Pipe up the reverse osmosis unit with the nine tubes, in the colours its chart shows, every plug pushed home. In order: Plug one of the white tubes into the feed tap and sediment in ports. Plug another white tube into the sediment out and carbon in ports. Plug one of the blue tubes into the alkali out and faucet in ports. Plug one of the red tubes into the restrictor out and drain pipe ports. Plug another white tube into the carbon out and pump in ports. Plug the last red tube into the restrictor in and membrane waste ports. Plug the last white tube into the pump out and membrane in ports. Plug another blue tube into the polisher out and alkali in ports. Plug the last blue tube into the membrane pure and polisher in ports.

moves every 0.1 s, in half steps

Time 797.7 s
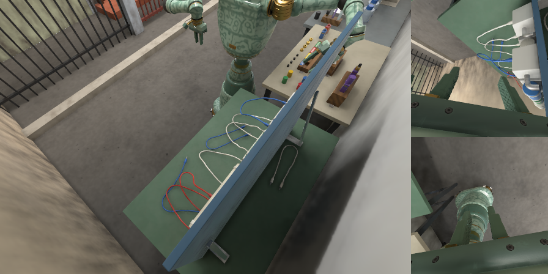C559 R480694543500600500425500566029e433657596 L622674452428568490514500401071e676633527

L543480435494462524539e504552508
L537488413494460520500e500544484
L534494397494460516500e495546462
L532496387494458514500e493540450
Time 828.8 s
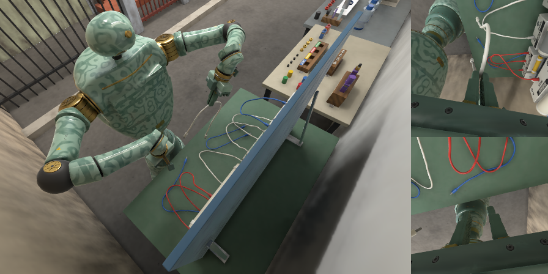C559 R443702337489599509436500423029e392623294 L496662386462590479549500413005e525631467

hold
hold
hold
hold
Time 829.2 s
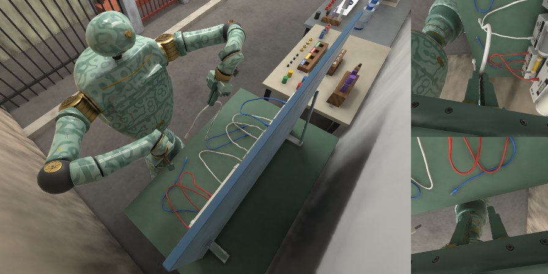C559 R443702337489599509436500423029e392623293 L496662386462590479549500413005e525631467

hold
hold
hold
hold
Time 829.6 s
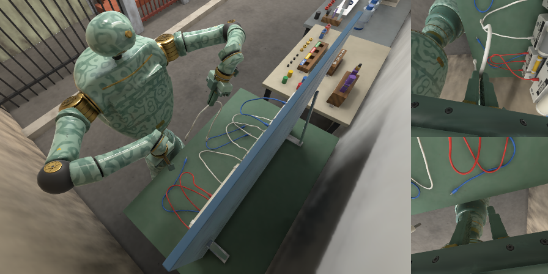C559 R443702337489599509436500423029e392623293 L496662386462590479549500413005e525631467

hold
hold
hold
hold
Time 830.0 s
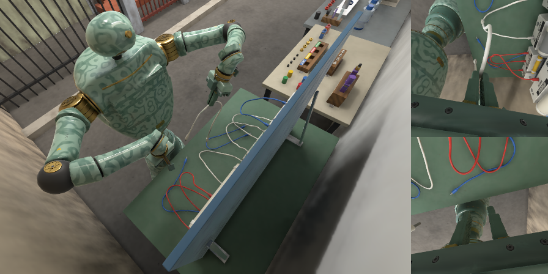C559 R443702337489599509436500423029e392623293 L496662386462590479549500413005e525631467

hold
hold
hold
hold
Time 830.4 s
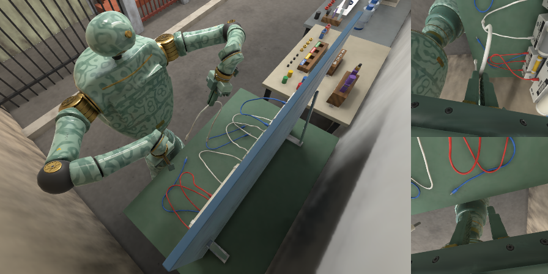C559 R443702337489599509436500423029e392623293 L496662386462590479549500413005e525631467

hold
hold
hold
hold
R502498504502506502500
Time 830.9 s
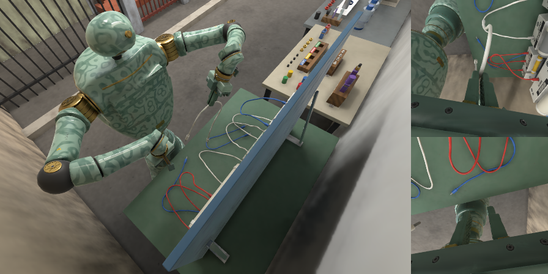C559 R443702337489599509436500423029e392623293 L496662386462590479549500413005e525631467

R508496508504512504510
R514494516508522508500
R520492522512534512500
R524488528516544512500
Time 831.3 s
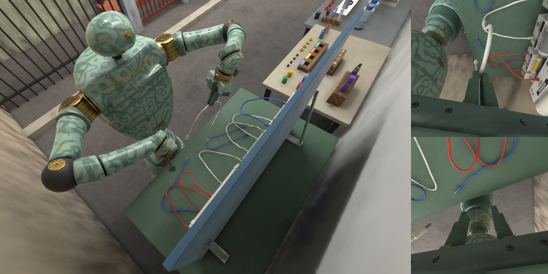C559 R446701340486598517424500435039e396622295 L496662386462590479549500413005e525631467

R528486530518548512500
R531486532520550512500
R531488534522550510500
R531488534524550508500
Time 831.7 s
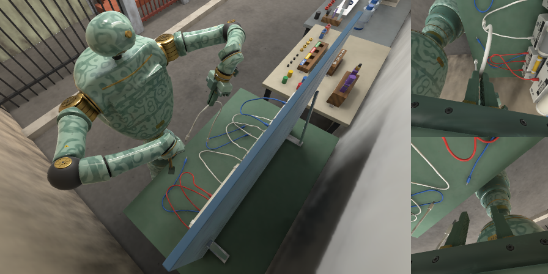C559 R453699347487593535406500466039e399623296 L496662386462590479549500413005e525631467

R531486532524552506500
R531486532524552502500
R531486532524550500500
R528488530522544498500
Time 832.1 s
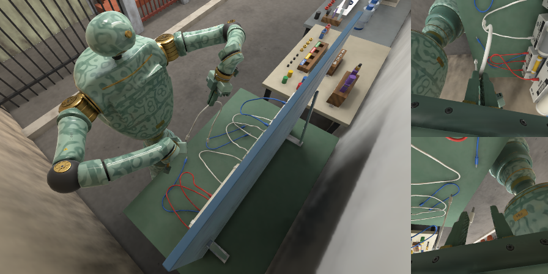C559 R459696353502585553400500504039e396625294 L496662386462590479549500413005e525631467

R524490526518538498500
R516492518514528496500
R510494512510518496500
hold
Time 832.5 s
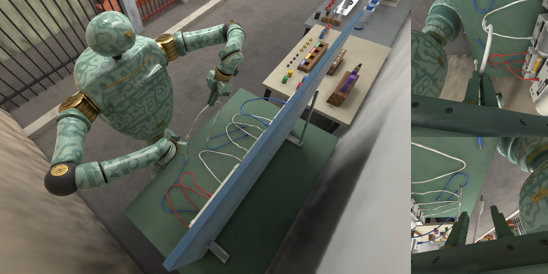C559 R464695357516579560403500526039e394627293 L496662386462590479549500413005e525631467

hold
R500500502500500500500
hold
hold
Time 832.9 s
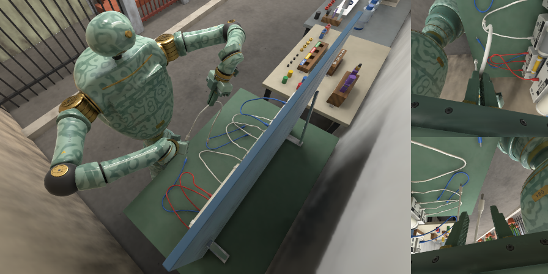C559 R464695358517578560404500527039e394627293 L496662386462590479549500413005e525631467

R500506508
R504516518502500500500
R509526532504500498500
R513532540506500498500
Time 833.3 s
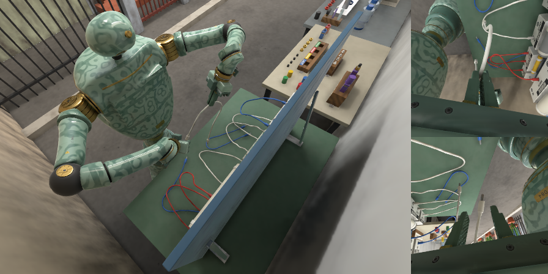C559 R465698361517577561404500527039e397629294 L496662386462590479549500413005e525631467

R511532542
R511528538
R506520528
R504512518
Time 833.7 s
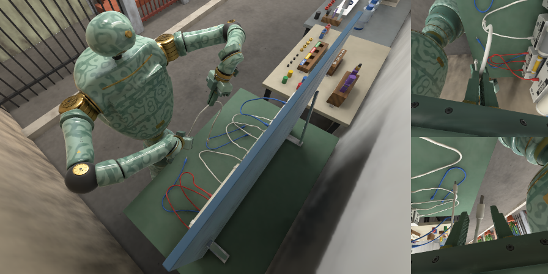C559 R467704369517576563404500526039e403633296 L496662386462590479549500413005e525631467

hold
hold
hold
R500496500
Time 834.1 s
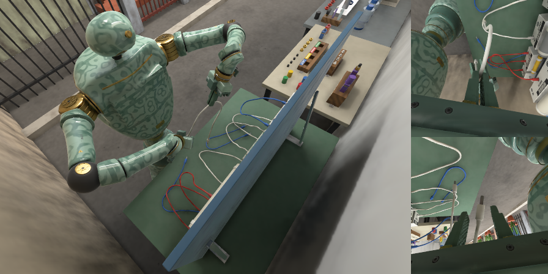C559 R467705370517576562404500526039e404633296 L496662386462590479549500413005e525631467

R500494502500500500460
hold
R500498500
hold
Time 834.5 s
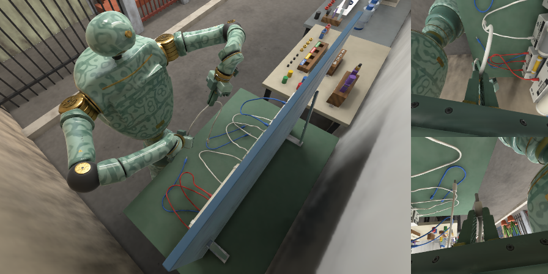C559 R468704370517576562404500526012e404633296 L496662386462590479549500413005e525631467

hold
R498492498496496500500
R500484494492492502500
R502472488484484504500
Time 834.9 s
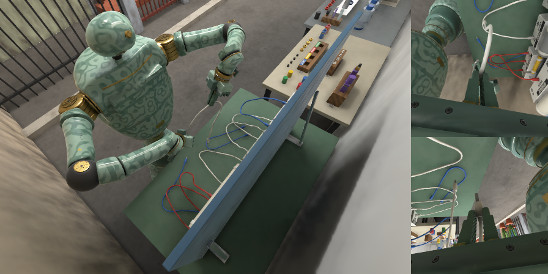C559 R468702369514579560403500523012e405631297 L496662386462590479549500413005e525631467

R502460484476478504500
R502446478468472505500 L498498502498498504500
R502438474462466503500 L494498504494496508500
R504434474460464501500 L492498506492494512500
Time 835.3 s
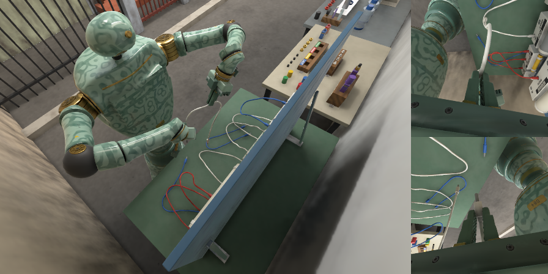C559 R468690364501591541400501501012e409618303 L495661386459588476551500414005e525632469

R506434474460464499500 L490498506490492516500
R506434472460464497500 L490496508488490518500
R504434472460464495500 L490496508486490518500
R504434472462464491500 L488496506486490518500
